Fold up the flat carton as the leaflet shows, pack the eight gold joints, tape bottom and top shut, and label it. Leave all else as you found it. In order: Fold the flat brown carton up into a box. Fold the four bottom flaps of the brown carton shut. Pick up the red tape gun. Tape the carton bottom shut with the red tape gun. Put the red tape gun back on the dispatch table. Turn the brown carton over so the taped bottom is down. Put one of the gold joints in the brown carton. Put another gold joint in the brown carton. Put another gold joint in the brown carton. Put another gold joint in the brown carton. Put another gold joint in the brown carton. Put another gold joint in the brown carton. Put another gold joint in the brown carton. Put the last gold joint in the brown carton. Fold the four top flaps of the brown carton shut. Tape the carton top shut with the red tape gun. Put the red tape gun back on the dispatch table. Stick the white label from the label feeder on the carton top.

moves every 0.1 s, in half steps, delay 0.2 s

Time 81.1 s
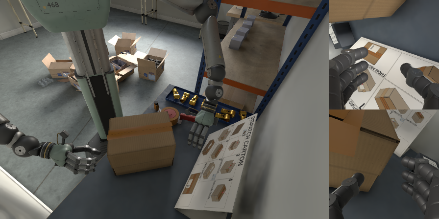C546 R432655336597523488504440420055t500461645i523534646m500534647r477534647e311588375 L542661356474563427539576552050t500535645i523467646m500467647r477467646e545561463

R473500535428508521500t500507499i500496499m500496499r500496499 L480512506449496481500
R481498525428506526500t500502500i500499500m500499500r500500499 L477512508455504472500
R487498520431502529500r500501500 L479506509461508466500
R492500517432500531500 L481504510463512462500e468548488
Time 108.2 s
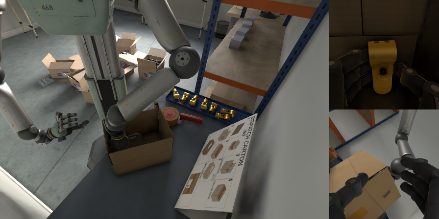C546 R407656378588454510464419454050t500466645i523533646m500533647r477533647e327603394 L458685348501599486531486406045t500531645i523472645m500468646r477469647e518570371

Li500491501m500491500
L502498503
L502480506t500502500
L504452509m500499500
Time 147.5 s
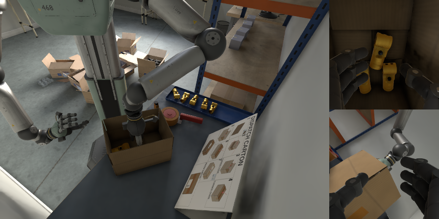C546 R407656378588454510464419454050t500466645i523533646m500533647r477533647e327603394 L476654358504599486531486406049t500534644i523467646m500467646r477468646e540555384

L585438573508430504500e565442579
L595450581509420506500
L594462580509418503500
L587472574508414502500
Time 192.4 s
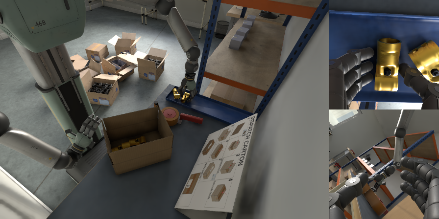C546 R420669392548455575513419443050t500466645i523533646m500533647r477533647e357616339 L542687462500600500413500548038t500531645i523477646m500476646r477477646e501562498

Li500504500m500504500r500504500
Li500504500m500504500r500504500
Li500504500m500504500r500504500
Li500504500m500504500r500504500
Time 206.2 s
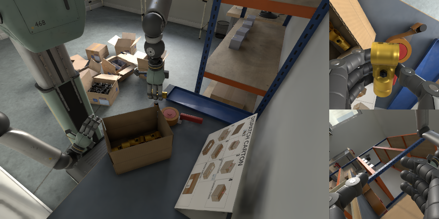C546 R420669391548454575513419443050t500466645i523533646m500533647r477533647e357616339 L494631397505600503531496595026t500522645i523481647m500479646r477480647e503526460

L458526396499578506500e464522399
L459544398499576506500
L463560400497572507500
L470572412498564504500
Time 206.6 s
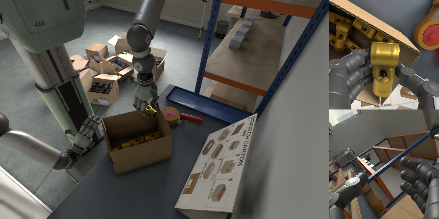C546 R419669391548454575513419443050t500466645i523533646m500533647r477533647e357616339 L485636374502600502579498561026t500522645i523481647m500479646r477480647e495529437

L484588451497538502500
L499602488497512499500
L506608513
L503598519e486566490
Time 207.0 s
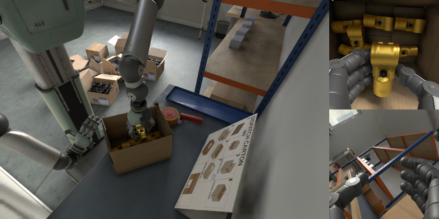C546 R419669391548454575513419443050t500466645i523533646m500533647r477533647e357616339 L481659361500600501594500534026t500522645i523481647m500479646r477480647e487543423

L499584517e484554491
L497564514
L497540509
L499522506
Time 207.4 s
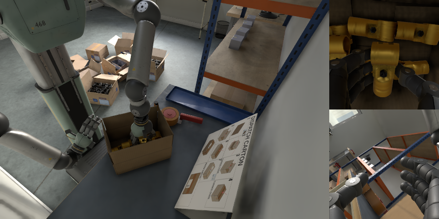C546 R419669391548454575513419443050t500466645i523533646m500533647r477533647e357616339 L481675364500600500594500535026t500522645i523481647m500479646r477480647e484555421

hold
L501500504
hold
hold
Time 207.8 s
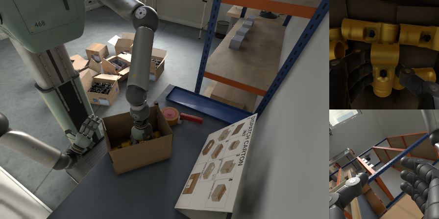C546 R419669391548454575513419443050t500466645i523533646m500533647r477533647e357616339 L481678364500600500594500535026t500522645i523481647m500479646r477480647e483557421

hold
hold
L501496504
L502496506
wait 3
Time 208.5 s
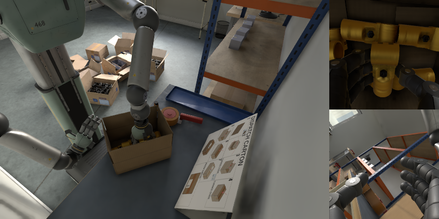C546 R419669391548454575513419443050t500466645i523533646m500533647r477533647e357616339 L481678365500600500594500535026t500522645i523481647m500479646r477480647e484557422

L499498503t500485495i500510496m500510497r500510497
Lt500495499i500503499m500503499r500503499
Lt500501500i500499500m500499500r500499500
hold
Li500499500m500499500r500499500
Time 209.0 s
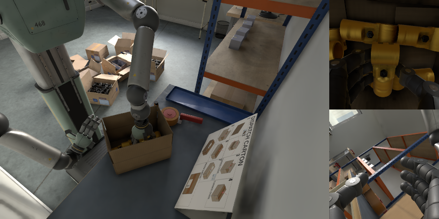C546 R419669391548454575513419443050t500466645i523533646m500533647r477533647e357616339 L481678365500600500594500535028t500523645i523481647m500478647r477479647e483557422

Lt500500499i500498500r500499500
Lt500502500i500496500m500498500r500497500
Lt500507500i500491500m500494500r500493500
Lt500511500i500489500m500490500r500491500
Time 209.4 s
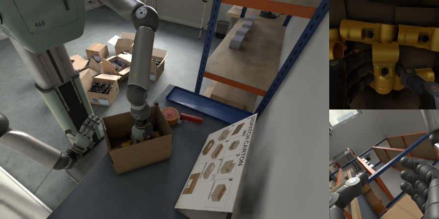C546 R419669391548454575513419443050t500466645i523533646m500533647r477533647e357616339 L481678365500600500594500535032t500525645i523479647m500476647r477477647e484557422

Lt500509500i500491500m500492500r500492500
Lm500496500
Lt500502500
hold
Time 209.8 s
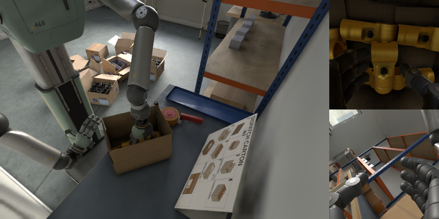C546 R419669391548454575513419443050t500466645i523533646m500533647r477533647e357616339 L481678365500600500594500535050t500534645i523468647m500467647r477467647e484557422

Li500499500
L499494503
L499470503
L499442503
L498416501
L499398503
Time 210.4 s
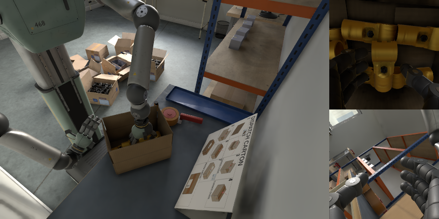C546 R419669391548454575513419443050t500466645i523533646m500533647r477533647e357616339 L481672365500600500594500535050t500534645i523467647m500467647r477467647e486552423

L496386512e524422522
L493386526e523414531
L489398534
L487418538
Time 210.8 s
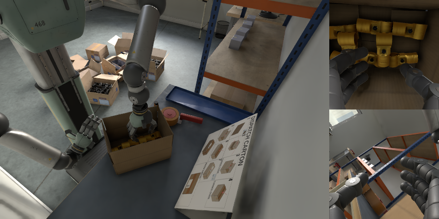C546 R419669391548454575513419443050t500466645i523533646m500533647r477533647e358616339 L481651366501600499594500535050t500534645i523467647m500467647r477467647e491535429

L491454523
L497484507
hold
hold
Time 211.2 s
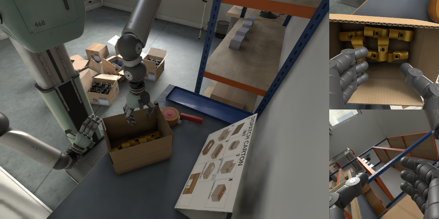C546 R419669391548454575513419443050t500466645i523533646m500533647r477533647e357616339 L479637372500600500594500535050t500534645i523467647m500467647r477467647e494528434

hold
hold
R494478549501488490500t500496500i500503500m500503500r500503500 L493516514t500503500i500497500m500497500r500497500
R489460596502478482500t500492500i500507500m500507500r500507500 L488534522t500507500i500493500m500493500r500493500
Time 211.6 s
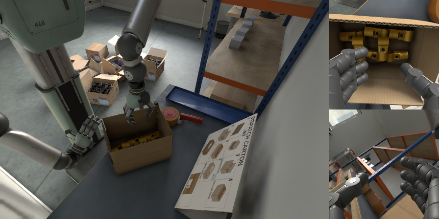C546 R419669391548454575513419443050t500466645i523533646m500533647r477533647e357616339 L479637371500600500594500535050t500534645i523467647m500467647r477467647e494528434

R485452611503474479500t500489500i500510500m500510500r500510500 L488534529t500510500i500490500m500490500r500490500
R480452607503472476500t500488500i500511500m500511500r500511500 L487524535t500512500i500489500m500489500r500489500
R473448607505470475500t500488500i500511500m500511500r500512500 L487512535t500512500i500489500m500489500r500489500
R465448600503468476500t500488500i500512500m500512500r500512500 L489504534t500513500i500489500m500488500r500489500
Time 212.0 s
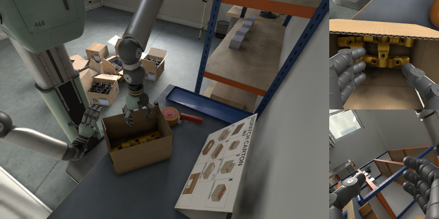C546 R416660410529448580511419443065t500458645i523541647m500541647r477541647e363616340 L477643376500600500594500535064t500541645i523460647m500460647r477460647e495532436

R452446594504466473500t500488500i500512500m500512500r500512500 L490500528t500513500i500487500m500488500r500488500
R443444584505464471500t500487500i500512500m500512500r500511500 L491498523t500513499i500484499m500488499r500488499
R432442574503460469500t500487500i500511500m500511500r500511500 L493498514t500512499i500482498m500490499r500489499
R426440561502456463500t500488500i500511500m500511500r500511500 L496492508t500508500i500484498
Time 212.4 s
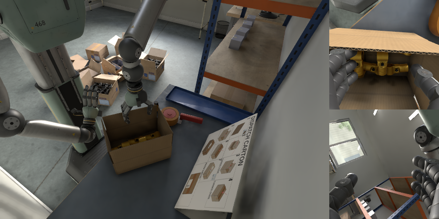C546 R406649432498441581509419442093t500445645i523555647m500555647r477555647e376613341 L475645382500600500594500535092t500555645i523448647m500445647r477446647e497532440

R428440540499450455500t500489500i500511500m500511500r500511500 L503468501i500487498
R440440518495444448500t500492501i500510500m500509500r500509500 L513446498t500502500r500499500e498460508
R475450491484446443500m500506500r500506500 L537438502
R511460466476452439500t500495500 L558444507500502500500i500504500
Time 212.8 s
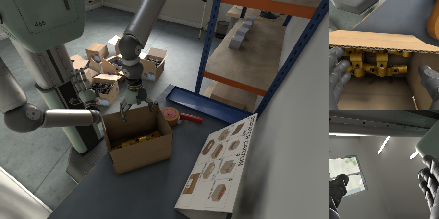C546 R389634443447451570503417444124t500429645i523572647m500571647r477571647e401601342 L476639383500600500594500535109t500564645i523429646m500438646r477437646e498528442

R543474445470464436500m500501500 L563470511501508502500i500507501
R560486431466472434500 L560494511504516502500i500507501
R566492415465480432500 L560500503502518506500
R565498409469488434500 L558498497499516513500
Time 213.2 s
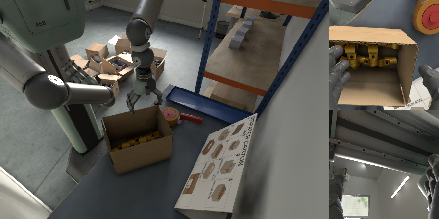C546 R393629434418492557480411459126t500425645i523574647m500574647r477574647e426565342 L488632385499600500595500531110t500565645i523434646m500438646r477437646e499522448

R565498402470492436500 L559496495498512518500
R563498403473496441500e484374472 L559496495498508518500i500501500
R567496405476500442500e466398456 L560496493498506518500
R566492408479500442500e454416449 L559496492497504517500
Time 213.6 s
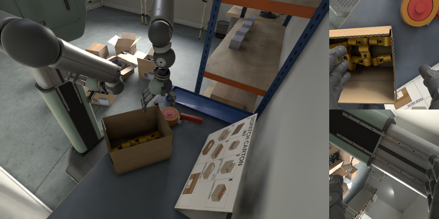C546 R408630413423545545441423476126t500424645i523574647m500574647r477574647e427533337 L501632384488599501597511520110t500565645i523436646m500438646r477437646e500524450

R566490408480500441500e446432447 L558498490498502511500
R568490411481500438500e441444448 L558500490498500508500e486530461
R571492412482496440500e442460452 L557508496498496504500e487538463
R571496412481494443500e446472459 L552518499498494501500e488544464
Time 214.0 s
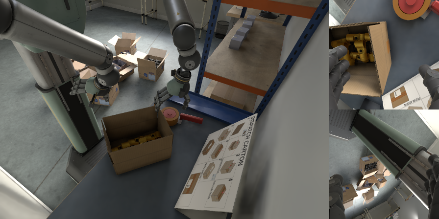C546 R425630393452580536412454486126t500424645i523574647m500574647r477574647e415517325 L515631383477597499596523517110t500565645i523437646m500438646r477437646e499528444

R571502415478492445500e452490460 L545530506499490498500e491550475
R570506413477488448500 L533542514499486498500
R566510408473486453500e465510468 L516552521497484499500
R561512407471484457500e468532466 L501552523496486498500
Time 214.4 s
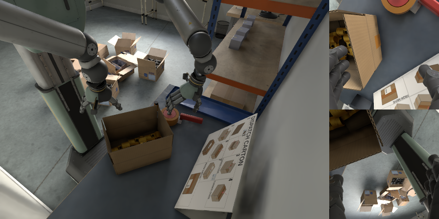C546 R442630373490597522401493485126t500424645i523574647m500574647r477574647e404513316 L526637383476597497594524523110t500565645i523437646m500438646r477437646e498538440

R554514404466482460500e465542461 L490554528496488498500
R546512407465482466500e468542466 L484548527497488499500
R526508442477490479500e482530481 L487530516
R506504479e497512495
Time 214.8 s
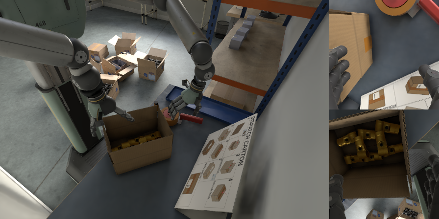C546 R457633352520598501406519470126t500424645i523574647m500574647r477574647e396520308 L527649388477597492592524532110t500565645i523437646m500438646r477437646e501544449

R498502501
hold
hold
hold
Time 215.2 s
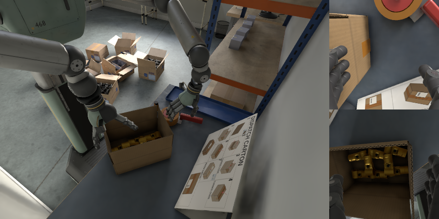C546 R459633346526596494409522466126t500424645i523574647m500574647r477574647e396521308 L526651389477597491591525534110t500565645i523437646m500438646r477437646e501545449

R498500504
hold
R499500503
L497498502
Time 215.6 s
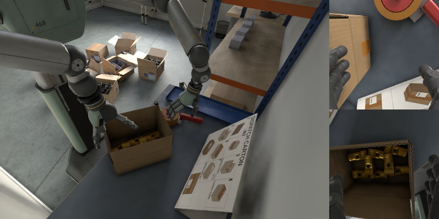C546 R459634346526596494409522466126t500424645i523574647m500574647r477574647e396522308 L526651389477597491591525533110t500565645i523437646m500438646r477437646e501545449

hold
hold
R499534506 L485498503
R506566513 L472498502
R531552518501498497500 L451500492
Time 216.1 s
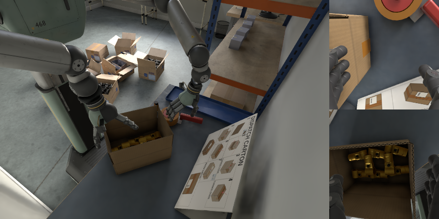C546 R459636347526596495408522467126t500424645i523574647m500574647r477574647e397524308 L525651389477597491591525534110t500565645i523437646m500438646r477437646e502545450

R556518523 L435502481
R556510523501500497500 L433510479
R550518522m500499500 L438518483
R544528516498500504500r500494502 L448526487i500499500r500495499
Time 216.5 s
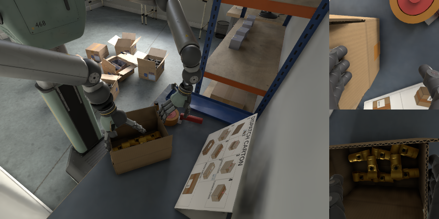C546 R469644351526596495409523466126t500424645i523574647m500576646r477579645e406531313 L514652386477597491591524534108t500565645i523438646m500439646r477441647e502545452

R537538512494500513500m500496501 L458528487m500497500r500494499
R528542510491500523500r500492503 L473522492i500498500m500496500r500493499
R521542506488500529500m500496501r500491503 Li500499500r500492499
R515540504489500524500r500491504 L498496501
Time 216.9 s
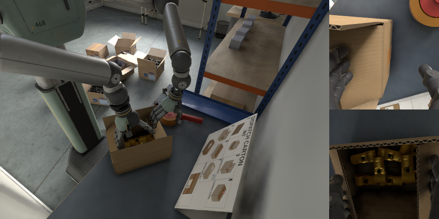C546 R476652354515598492407512465126t500424645i523574647m500575646r477578645e418536324 L506657383477597491591525534110t500565645i523437647m500438647r477440647e502549451

R509540503493500512500m500497501r500491504 L508480504
R501544502t500502500r500490504 L523462509m500501500r500501500
R496542498498500501500m500499501r500490504 L532452512r500503500
R495536496t500502500m500501500e508522516 L544452516
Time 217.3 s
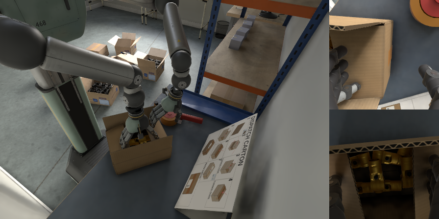C546 R479660355504599487406499465126t500423645i523574647m500572647r477575646e426543335 L508654384477597491591525533111t500565645i523437647m500436647r477434646e502547452

R496526498r500493502 L550460517
R496516498t500502501r500494502 L530478513
Rm500501500 L508492504
Rr500494502
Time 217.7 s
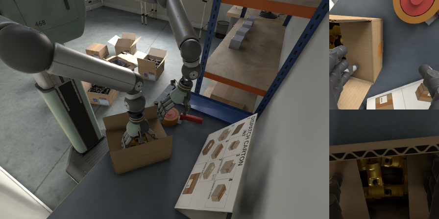C546 R479665355503599487406498465126t500423644i523574647m500573647r477573647e427545336 L517646387477597491591525533111t500565645i523437647m500437647r477437646e503542454

Rr500495502
hold
Rt500503502 L498498501
L481486508496488505500
L449462522489468512500
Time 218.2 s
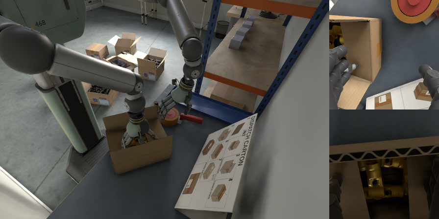C546 R479665355503599487406498465126t500424645i523574647m500574647r477573647e427546336 L517646387477597491591525533111t500565645i523437647m500437647r477437646e503542454

Rr500496501 L424446534484456520500
Rt500503501 L412442541484452523500e511504636
L408450542488454522500
Rr500497501 L404456540492456520500
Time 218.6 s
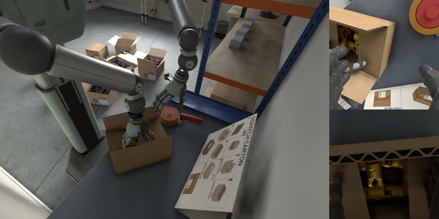C546 R479665355503599487406498465126t500424645i523574647m500574647r477573647e427546336 L505637392471593477577537552111t500565645i523437647m500437647r477437646e506542479

L398464541496456519500
L399472543499458517500
L396484542506456513500
L392498540512456507500e491508525
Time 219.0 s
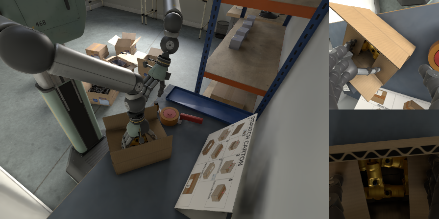C546 R479665355503599486406498465126t500425645i523574647m500574647r477573647e427546336 L484628401470587461550549572111t500565645i523437647m500437647r477437646e503545502

Rt500502500 L398522531519456499500e505508482
Rr500498501 L410550519528456491500
R495504496 L432574499529460486500
L461592480526464481500
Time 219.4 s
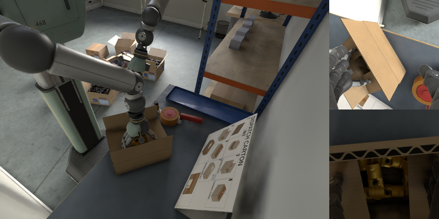C546 R479665355504599486406499465126t500424645i523574647m500574647r477573647e427546336 L462631409481591463521541589111t500565645i523437647m500437647r477437646e504548498

L480578480518474483500
L491536489508488490500
Rt500503502
Rr500499501
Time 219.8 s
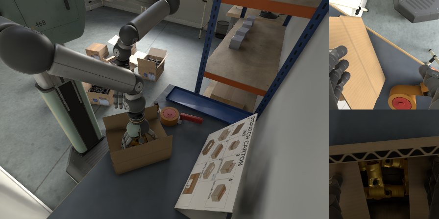C546 R479665355503599487406499465126t500424644i523574647m500574647r477573647e427546336 L455648406498597475503525597111t500565645i523437647m500437647r477437646e505557474

hold
L499500498
Rt500502501r500499500 L499500496
L501498487
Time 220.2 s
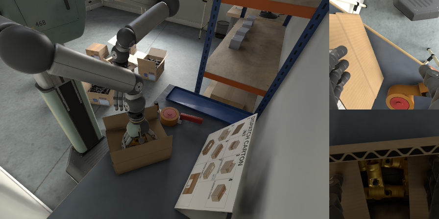C546 R479665355504599486406499465126t500425645i523574647m500574647r477573647e427546336 L455648406499597475503525597111t500565645i523437647m500437647r477437646e505557474

L504498478e501492483
Rr500499500 L510500467
Rr500501500 L513500462
Rr500501500 L511504459
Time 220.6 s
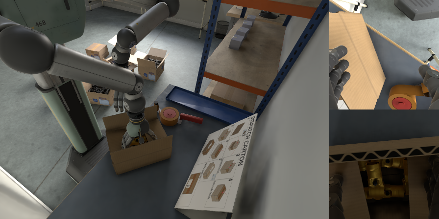C546 R479665355504599486406499465126t500425645i523574647m500574647r477573647e427546336 L456648403499597476503524597111t500565645i523437647m500437647r477437646e505556471

L511510459
L513518458r500497500
L516524458r500494499
L512534461r500493499
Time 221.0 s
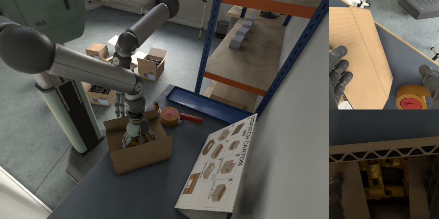C546 R479665355504599486406499465126t500425645i523574647m500574647r477573647e427546336 L460650393499597475503525597111t500565645i523437647m500437647r477442647e504557466

Rt500501500r500501499 L510542465r500493499
L507546474r500493499
L504550481r500493499e490522481
L499548488r500493499
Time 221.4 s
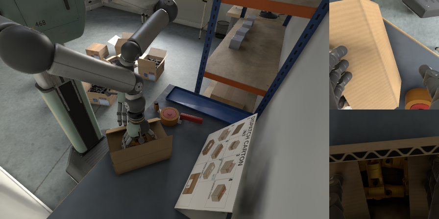C546 R479665355504599486406499465126t500425645i523574647m500574647r477574647e427546336 L462657387500597475503525597111t500565645i523437647m500437647r477439647e502562461

L497544495
L497538499r500497500
Rr500501500 L497528502
L497518502r500503500
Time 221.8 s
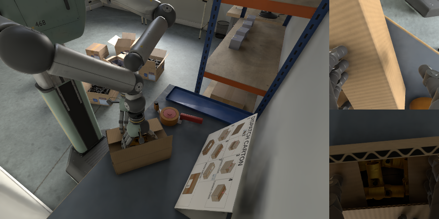C546 R479665355504599487406499465126t500424645i523574647m500574647r477574646e427546336 L463666385500597474503526597111t500565645i523436646m500436646r477432646e500566460

Li500502501m500502501r500505501
Rt500501501 Li500503501m500503501r500506501
Li500504501m500504501r500506501
R495498496t500503501i500498500m500498500r500499500 Lr500506501
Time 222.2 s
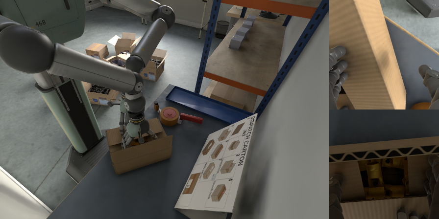C546 R479665355504599486406499465126t500425645i523574647m500574647r477574647e427546336 L463667385499596473503527596113t500565645i523435646m500435646r477433646e500567462

R495474496t500506500i500494500m500495500r500495500 Li500504502m500504502r500506502
R495446496t500509500i500492500m500492500r500492500 Li500504502m500504502r500506502
R495420496t500511499i500490499m500490499r500489500 Lm500504502
R498402497500504500500t500509499i500490499m500490499r500489499 Lr500506501
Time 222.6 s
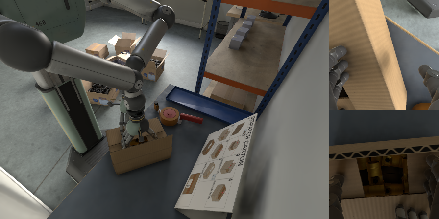C546 R479660355503599486406498465121t500430646i523568647m500568647r477569647e426542335 L463667384499596472503528596111t500565645i523436646m500436646r477435646e500567462

R507398496501526497500t500508500i500490500m500490500r500489500 Li500503501m500503501
R514406493500550493500t500506500i500495500m500495500r500496500
R516428492502558492500t500506500i500495500m500495500r500495500 Lr500505501
R517444489503560491500t500502500i500499500m500499500r500499500
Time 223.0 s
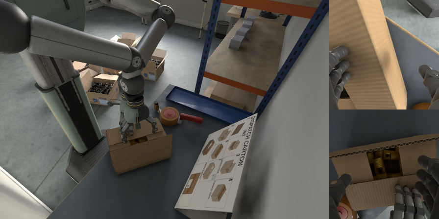C546 R481637354504599485401502489098t500441645i523556647m500557647r477557647e424530332 L463667384499596472503528596110t500565645i523438647m500437647r477437646e500567462

R513466491502560492500t500509502i500492501m500492501r500491501
R512480492502560492500t500498499i500498500m500499500r500498500
R512496492503560491500t500500499m500499500e507510507 Li500502501
R512508492503560491500t500502500i500499500m500499500r500499500e508498512
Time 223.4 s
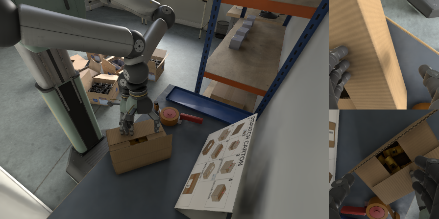C546 R484630353504599486405508530089t500445646i523552647m500552647r477551647e423529331 L463667384499596472503528596110t500565645i523438647m500438647r477437646e500567462

R511518495504558492500t500516500i500492500m500492500r500492500e512510514 Lm500502501
R511524495504558495500t500501500i500501500m500501500r500501500
R511530495504562495500t500498499m500503500
R512534497506562494500 Li500502501
